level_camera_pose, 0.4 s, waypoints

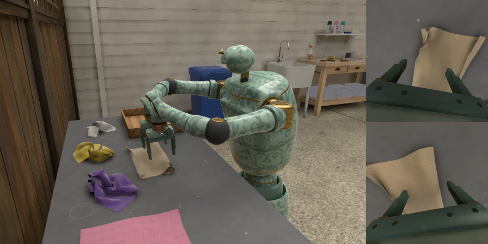R -136 511 1139, 7 100 1, 94 -7 32, 95. L -94 511 1025, 5 100 2, -95 6 -31, 95. Base. Camera 563, 0 33 94, 100 0 0
R466628535507600501594493532095 L477628506505600502405506469095 B500500500

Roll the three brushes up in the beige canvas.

R466629535506600501594494533095 L476629506505600502405506469095
